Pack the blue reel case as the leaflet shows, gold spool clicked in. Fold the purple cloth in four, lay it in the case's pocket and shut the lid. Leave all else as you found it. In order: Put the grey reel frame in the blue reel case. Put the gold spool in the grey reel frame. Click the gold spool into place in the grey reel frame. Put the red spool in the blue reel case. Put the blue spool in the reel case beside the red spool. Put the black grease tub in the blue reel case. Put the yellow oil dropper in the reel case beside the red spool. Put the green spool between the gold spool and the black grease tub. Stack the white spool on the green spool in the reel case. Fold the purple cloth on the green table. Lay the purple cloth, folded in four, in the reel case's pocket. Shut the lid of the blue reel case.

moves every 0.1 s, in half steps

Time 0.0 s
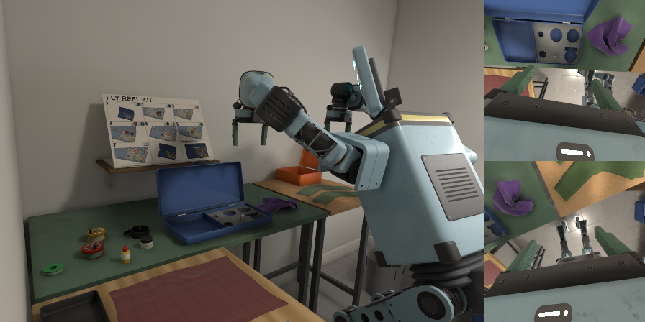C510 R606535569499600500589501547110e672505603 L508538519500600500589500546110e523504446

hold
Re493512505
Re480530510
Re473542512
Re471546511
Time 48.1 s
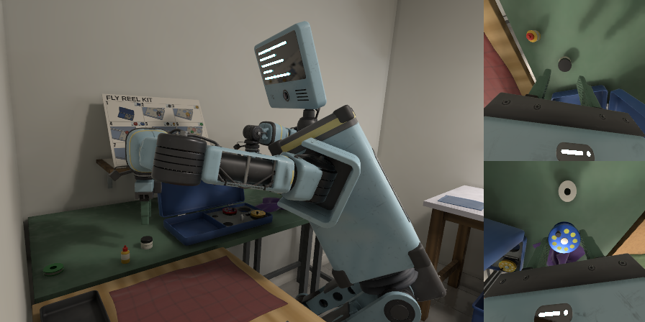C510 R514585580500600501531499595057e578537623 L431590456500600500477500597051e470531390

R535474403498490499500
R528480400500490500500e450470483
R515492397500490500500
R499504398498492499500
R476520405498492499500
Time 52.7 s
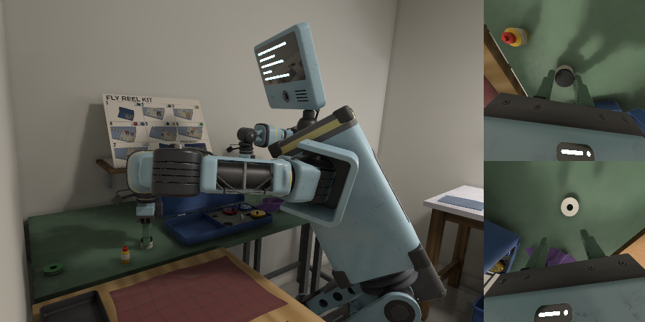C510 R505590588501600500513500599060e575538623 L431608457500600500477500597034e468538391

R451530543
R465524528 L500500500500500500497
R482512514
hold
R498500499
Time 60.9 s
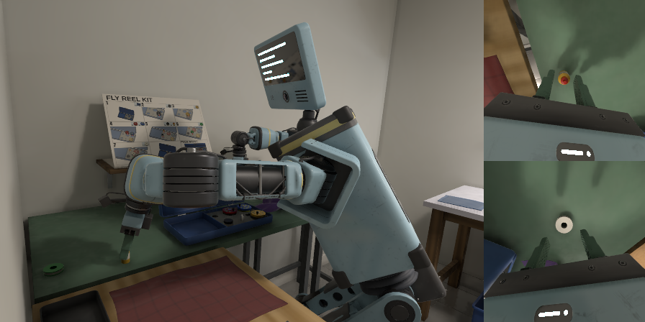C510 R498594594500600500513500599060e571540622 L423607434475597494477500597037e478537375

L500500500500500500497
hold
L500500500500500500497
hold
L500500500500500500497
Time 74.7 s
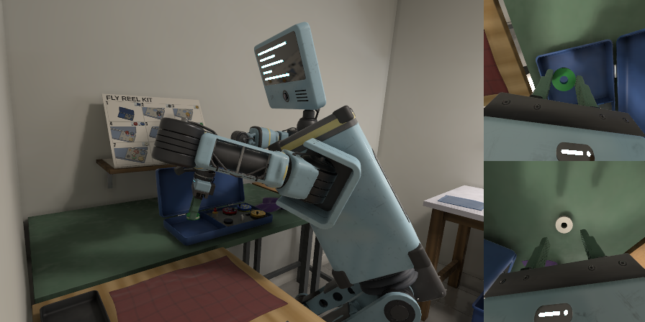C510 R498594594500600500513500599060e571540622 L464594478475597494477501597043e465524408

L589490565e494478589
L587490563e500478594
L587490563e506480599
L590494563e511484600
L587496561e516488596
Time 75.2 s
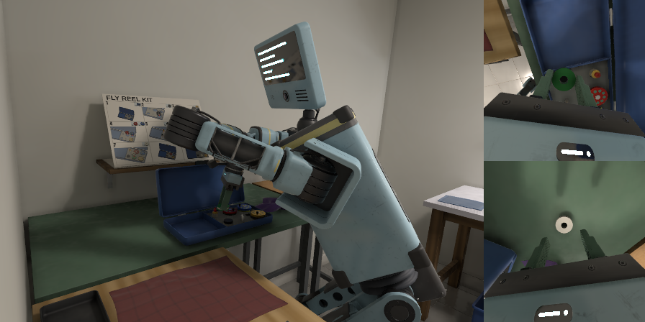C510 R498594594500600500513500599060e571540622 L488591496475597493477501597043e466519434

L581494556
L564496542
L545498530
L523498516
hold
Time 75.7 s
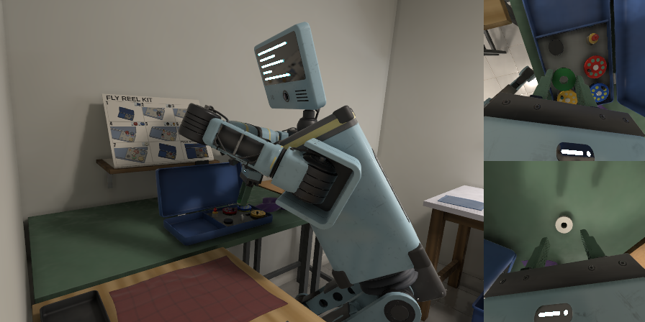C510 R498594594500600500513500599060e571540622 L503590506475597493477501597043e471517451

L500500500
hold
hold
hold
L501516498
L501532498
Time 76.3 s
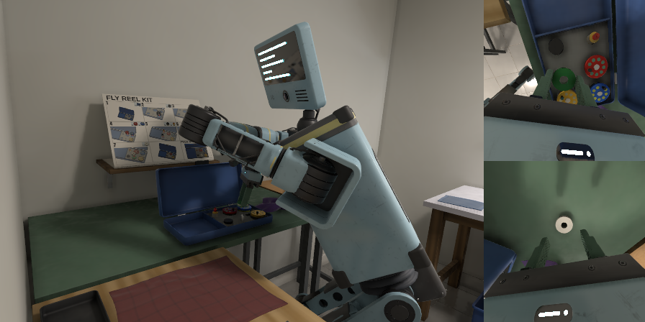C510 R498594594500600500513500599060e571540622 L503592506475597494478501597043e470518451

L501536498
L501532498
L501526498
L501524498
L500526500e498506503
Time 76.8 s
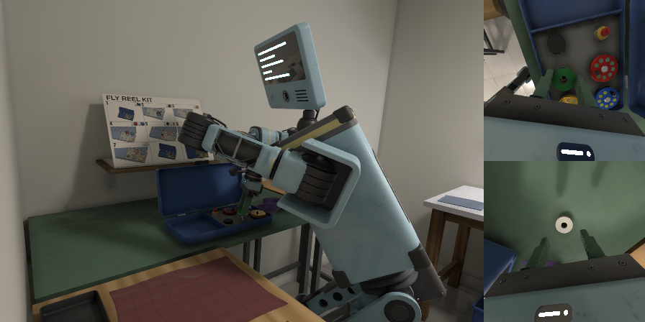C510 R498594594500600500513500599060e571540622 L503600506475597494478501597043e469523454

L500530500
L500530500
L500526500
L500516500
L500506500
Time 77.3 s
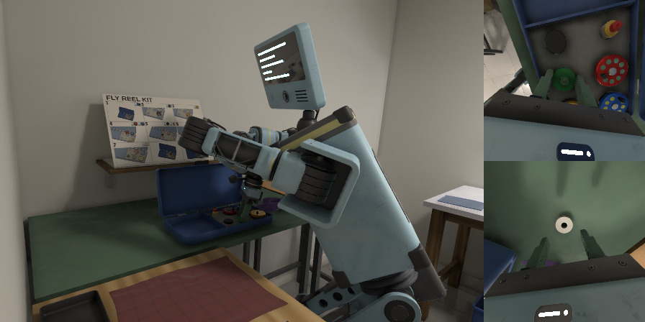C510 R498594594500600500513500599060e571540622 L503606506475597494477501597043e469526455

hold
hold
R500516500500498500500 L500502500501500498506
R498534499 L500498500
R498548499 L498482499
R497552500 L494462498500502500500
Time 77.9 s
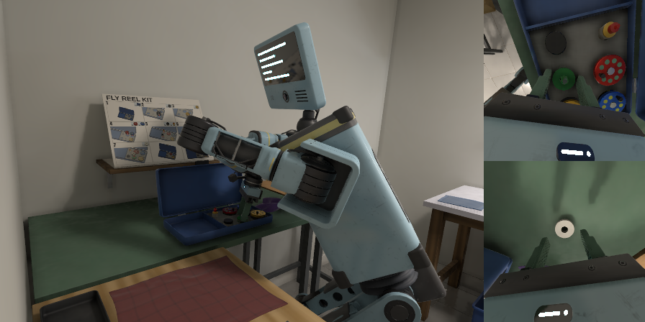C510 R498602594500600500512500599060e570543622 L503604505476597494478500597049e469525454

R500548500 L480450487500508497500
R500540500 L461448472501516493500
R500534500e500506500 L442452457502522491500
R500530500500500500497 L437456448501526488500
R500516500 L437460441501528488500
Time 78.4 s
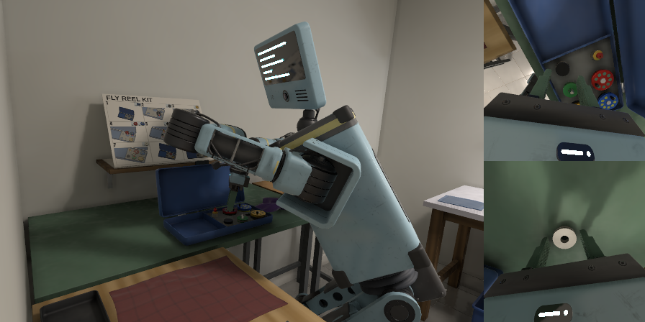C510 R498612594500600500512500599057e569546622 L490591495483598499496500600049e465521433

R500506500500500500497 L438464433499526489500
L440470428499526489500e507508384
R500500500500500500497 L444476426499528489500e513514386
L444482423497528490500e519520395
R500500500500500500497 L442488424497526490500e523522406
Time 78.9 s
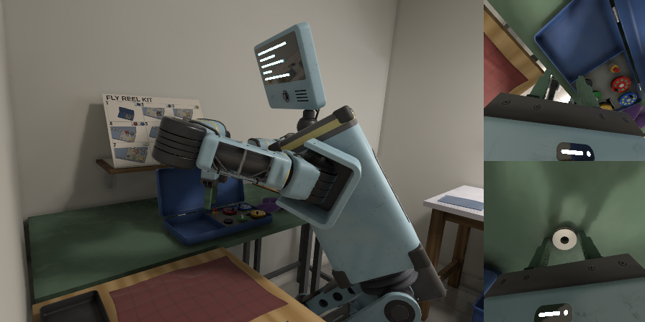C510 R498612594500600500512500599049e569547622 L475584475493600502521500598049e467524401

L446492430496524489500e523520422
R500500500500500500497 L451494436495522491500e521520438
L459496448495518493500e517514455
R500500500500500500497 L470496464498514496500
L484498482
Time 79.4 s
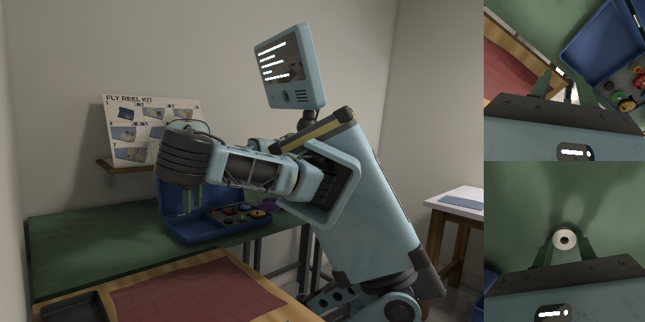C510 R498612594500600500512500599043e569547622 L464582461500600501537499593049e473529385

R500500500500500500497 L497500495
hold
hold
R505480497
R513460490
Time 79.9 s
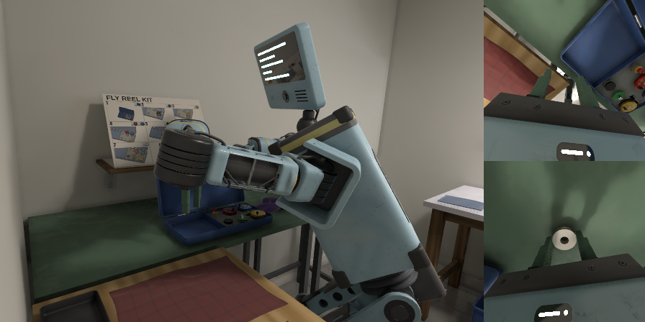C510 R499609593500600500512500599043e570546622 L464583461500600500537500593049e473529385

R531448473 L500500500
R550448458
R559448444
R560448433e520476503
R554450425e504472501
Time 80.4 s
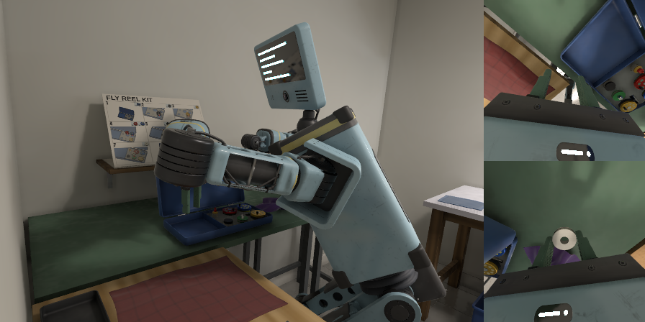C510 R512595580499600501512500599043e577541623 L464583461500600500537500593049e473529385

R547452420e491474495
R538454413e469476491
R529458408e453470486
R516464401e430466476
R503470398e416464467
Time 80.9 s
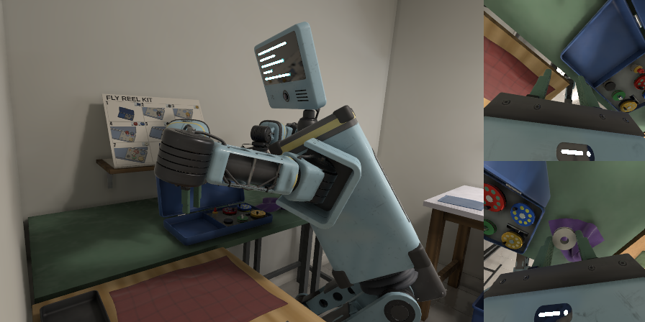C510 R521584555500600501512499599043e567533620 L464583461500600500537500593049e473529385

R491476399e405468456
R479484400e402470446
R469494400e399476434
R462500399e403480426
R457508403e411488423
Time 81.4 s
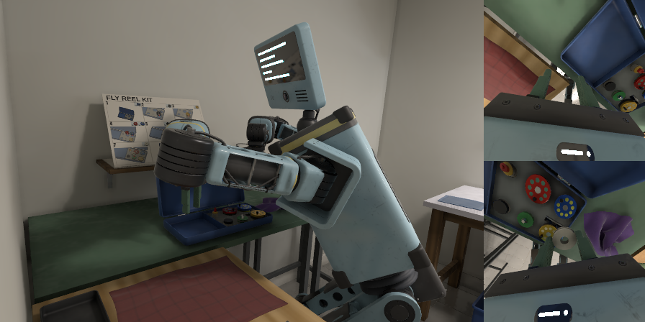C510 R514582528500600500512500599043e540526604 L464582461500600500537500593049e473529385

R456514407
R459522412
R463526420
R472524438
R482518455
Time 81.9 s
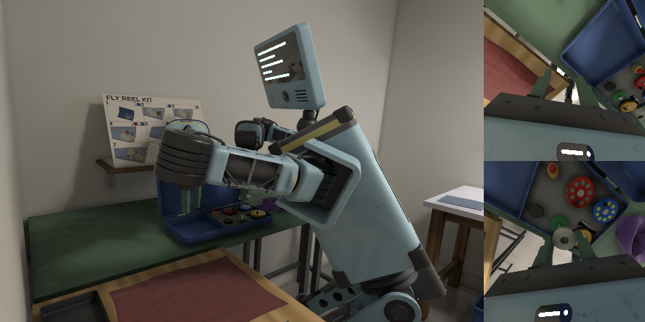C510 R505587507501600500512500599043e523527584 L464583461500600500537500593049e473529385

R490510477
hold
R500500500
hold
hold
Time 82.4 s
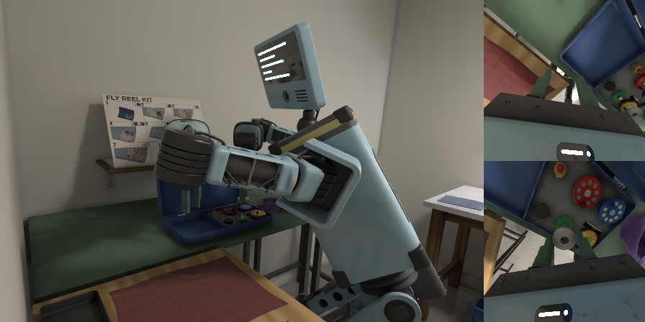C510 R504588505500600500512500599043e521528581 L464583461500600500537500593049e473529385

R500516500e498504499
R500534500e497510500
R500542500
R500540500
R500532500
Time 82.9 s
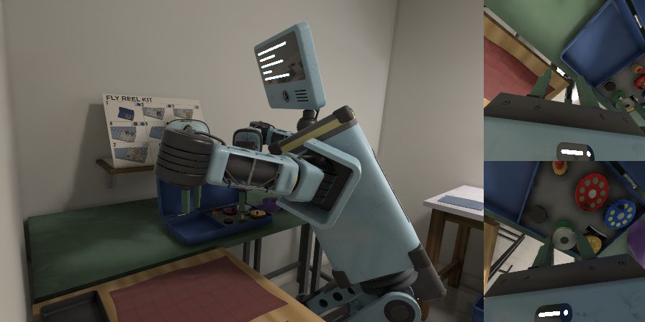C510 R504597505501600500512500599043e520531581 L464583461500600500537500593049e473529385

R502526501
R502524501
R500524500
R500526500
R500526500
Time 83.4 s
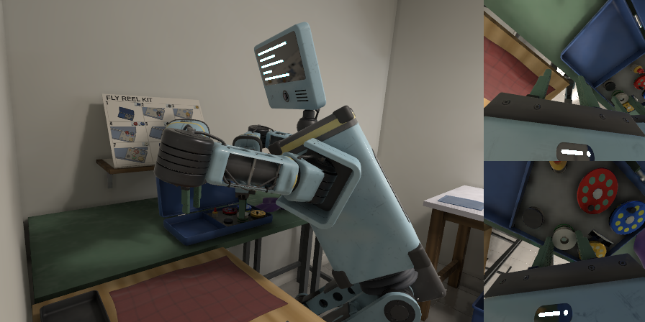C510 R504604505500600500512500599043e519536580 L464583461500600500537500593049e473529385

R500516500
hold
hold
R500504500500500500506
hold
hold
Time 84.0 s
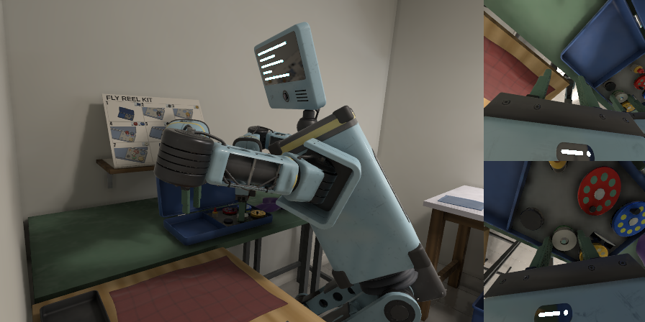C510 R504605505500600500512500599049e519537580 L464583461500600500537500593049e473529385

hold
R500488500
R500466500
R490450513500494500500
R473446532500482500500
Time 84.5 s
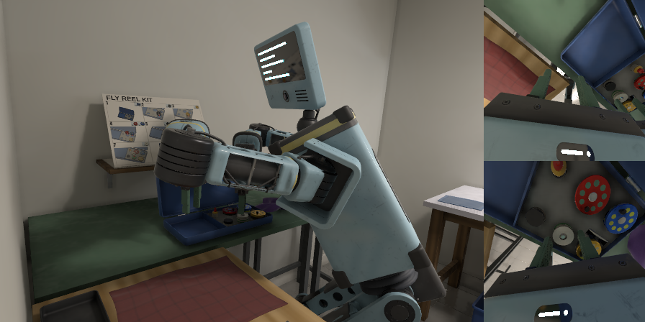C510 R503598507500600500508500600049e520534581 L464583461500600500537500593049e473529385

R463458544500478500500
R467480545501482498500e519490528
R477494533500488500500
R490498515
hold
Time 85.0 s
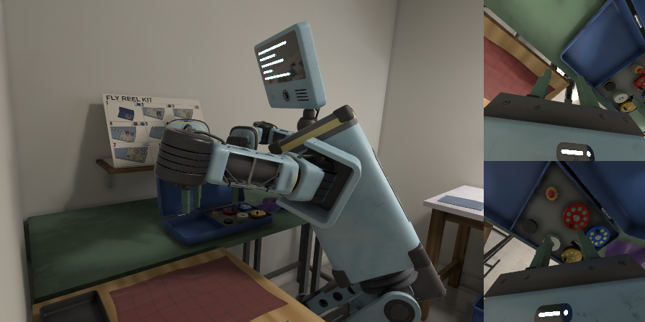C510 R497593515500600500496500600049e524532588 L464583461500600500537500593049e473529385

hold
hold
B499499496
B496497486
B492495471
B488492456
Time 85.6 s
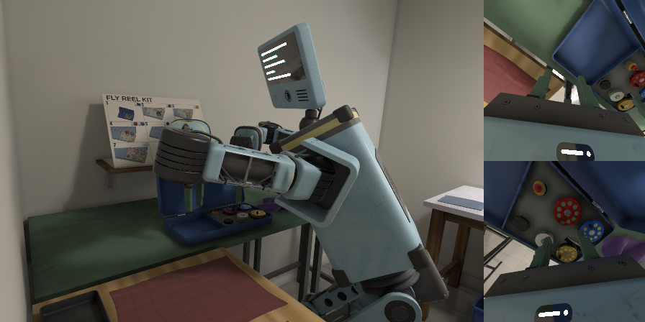C510 R502593521500600500502500600049e531532590 L466583469500600500542500591049e471529390

B485490444
B483488435
B481487430
R500500500 B480487428
B481487429
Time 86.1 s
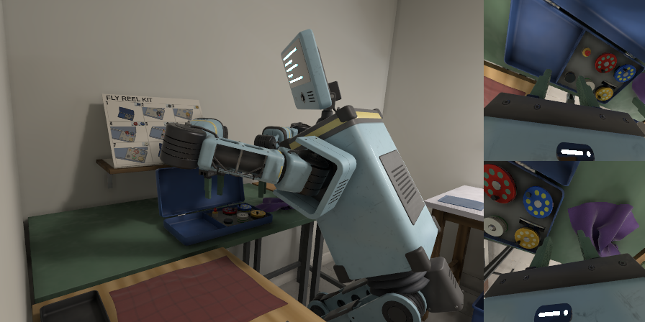C510 R527593542500600500527500596049e571532602 L480583501500600500564500577049e465529421

B482488434
B485490443
B488492455
B492495468
B496497484
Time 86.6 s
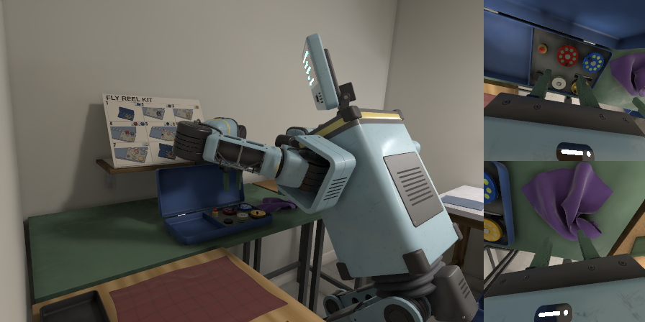C510 R548593553500600500544500590049e605532604 L494582520500600500576500565049e466528448

hold
hold
hold
hold
hold
R499502517500500500489 L515506514500502500489
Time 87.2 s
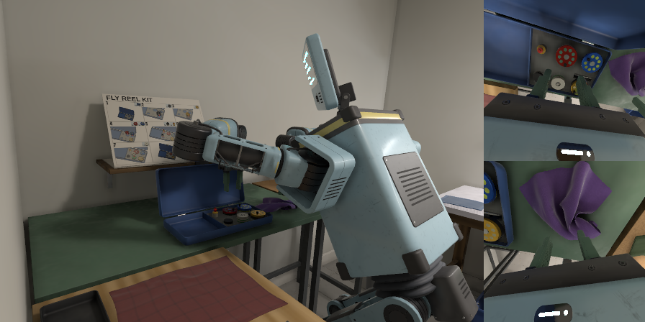C510 R548593553500600500544500590049e606532604 L494583520500600500576500565049e466529448

R499504537 L531514532500504500500
R499506560 L547520550500506500500
R497506572500502500500 L559524564500508500500
R495506578 L567526570500508500500e519494602
R496506573 L570526573500510500500e525494601
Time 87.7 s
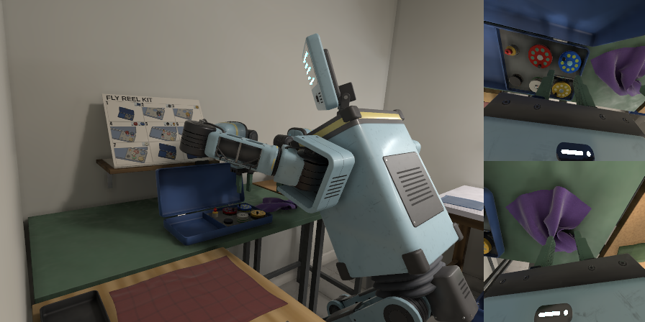C510 R547595568500600500545500589038e614534608 L507588534500600500580500560038e468528468

R497504559500502500500 L567524570500510500500e528498593
R495502542 L562524564501508498500
R497500523 L549522551503506500500
L533518536502504501500
L515510520500502500500
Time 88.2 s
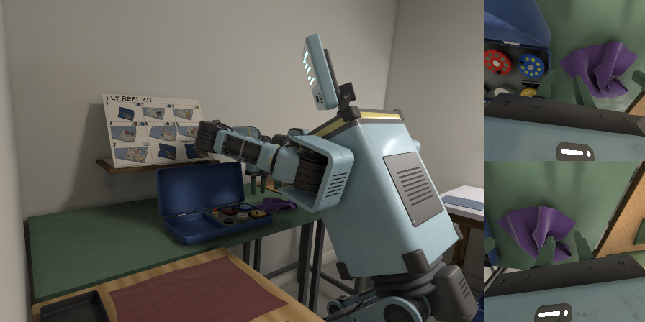C510 R546595578500600500545500589038e617535609 L521594550500600500584500555038e475529489

hold
L500500500
hold
hold
hold
R500518500 L502518501
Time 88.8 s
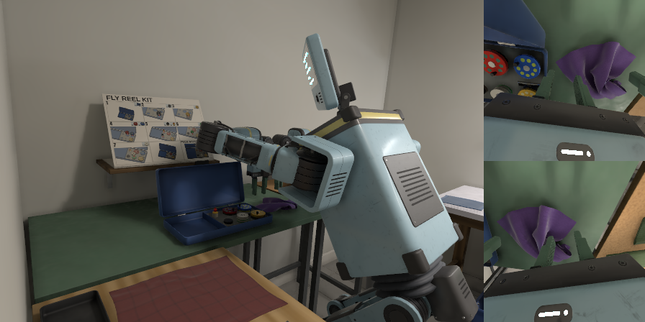C510 R546595578500600500545500589038e617535609 L522594550500600500584500555038e476530490

R500538500501502498500 L504538501
R500554500501504498500 L506554502500502500500
R502558501500506500500 L508558503
R502552501e499520502 L506552502e504522511
R502540501 L504542501
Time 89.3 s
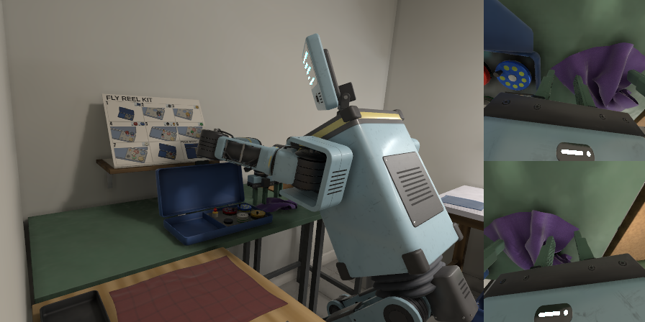C510 R546608578501600500548500588038e616541609 L523607551500600500584500554038e476537493

R500532500 L503534500
R500528500 L500530500
R500516500 L500516500
L500510500
R500508500
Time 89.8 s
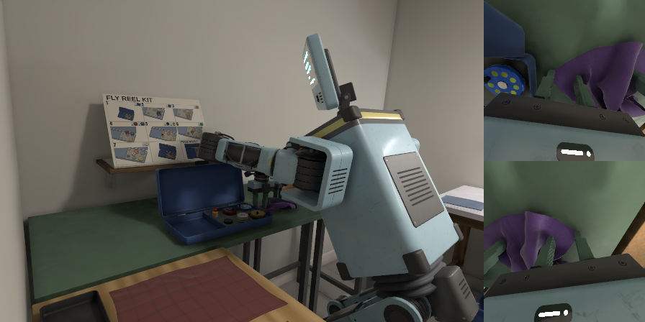C510 R546613578500600500548500588038e616544609 L523612551500600500584500554038e476539493

R500508500501502498493 L500510500501500498493
hold
L498510499500500500493
R502508501498500499493
L500510500498500499493
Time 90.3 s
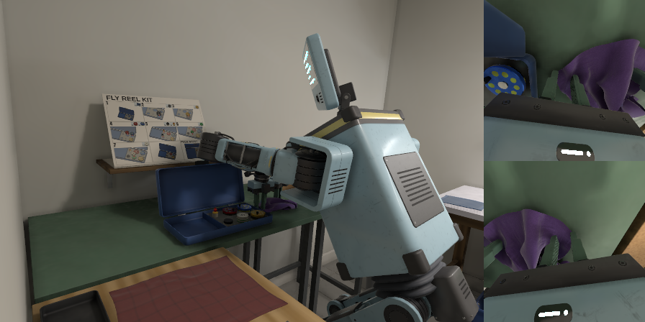C510 R546613578500600500549500587024e615544609 L523612551499600500584500554019e476539493

R502508501500500500493
L500510500501500498493
R502508501500498497493
L500510500500500500496
R502508501500500500496
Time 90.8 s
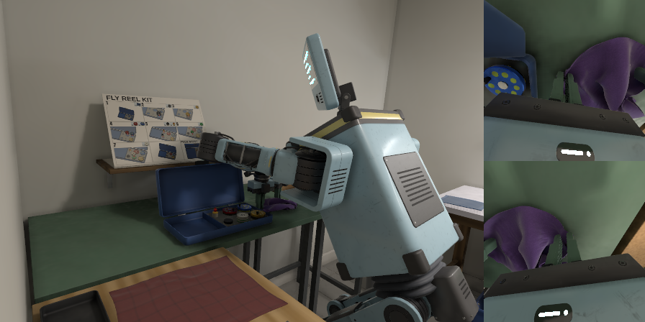C510 R546613578500600501548499588005e615544609 L523612551500600501584500554006e476539493

L500510500498500499497
R502508501498500499497
hold
hold
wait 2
R502490501500500500504 L500490500
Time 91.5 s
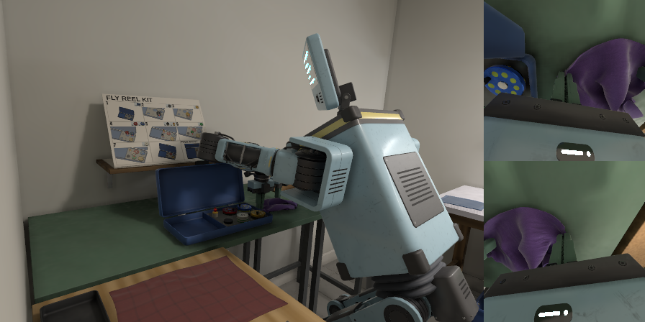C510 R546613578500600500548500587002e616544609 L523612551500600500584500554002e476539493

R502468501 L500470500500502500500
R500448503500498500500 L498448503500506500500
R502438504500496500500e503486500 L498438503500510500500e502462494
R504426508500492500500e508460499 L495426509500518500500
R506418512500488500500e513446500 L493416512500524500500
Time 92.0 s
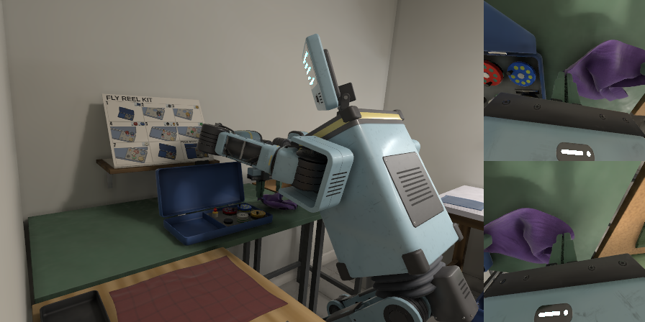C510 R547596580500600501545499590002e618537610 L522596553500600500589500545002e476532492

R506412515500488500500e515450497 L492412514500524500500e504474498
R508414519498490499500 L491414518500524500500e510464500
R508414522498490499500 L488416521500526500500
R511414521500488500500 L488414521499526502500
R511414524500488500500 L487414523499526502500
